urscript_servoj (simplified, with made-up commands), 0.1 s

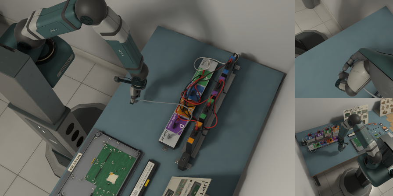R joints 75 50 117 19 -88, 121 -359 75, -61 -5 -79, 76 23 -60, 4, tips 19 33 107, 18 59 109, 6 45 62. Torso joints 770. Base. Camera -385 -810 1431, 36 27 -89, 47 -88 -7
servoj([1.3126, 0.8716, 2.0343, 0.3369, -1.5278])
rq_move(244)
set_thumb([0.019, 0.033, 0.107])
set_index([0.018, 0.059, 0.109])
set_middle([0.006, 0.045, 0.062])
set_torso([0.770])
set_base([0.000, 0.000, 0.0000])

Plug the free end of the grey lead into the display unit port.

servoj([1.3520, 0.9199, 1.9670, 0.4902, -1.6643])
rq_move(255)
set_thumb([0.019, 0.041, 0.103])
set_index([0.020, 0.051, 0.105])
set_base([0.000, 0.000, 0.0003])
